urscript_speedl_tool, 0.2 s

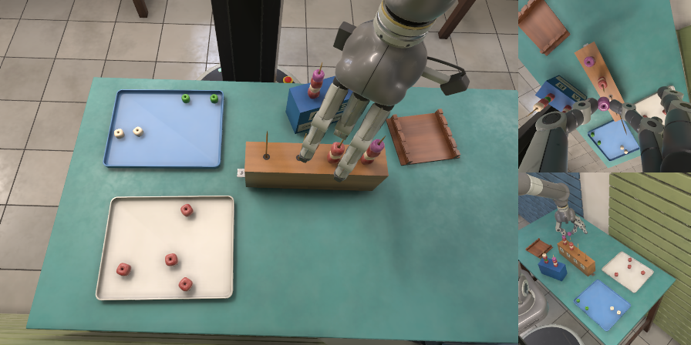R 157 448 277, -3 100 -4, -52 -5 -85, 18, tips 0 -23 176, 30 97 175, 0 18 178, -30 97 175. Base. Camera 1512, 1 93 37, 100 -1 0

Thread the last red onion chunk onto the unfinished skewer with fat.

speedl(in_tool([0.021, 0.006, 0.060, 0.00, 0.00, 0.00]), a=5)
rq_move(251)
set_thumb([0.000, -0.005, 0.003])
set_index([0.000, 0.014, -0.008])
set_middle([0.000, 0.005, 0.000])
set_ring([0.000, 0.014, -0.005])
set_base([0.000, 0.000, 0.00])
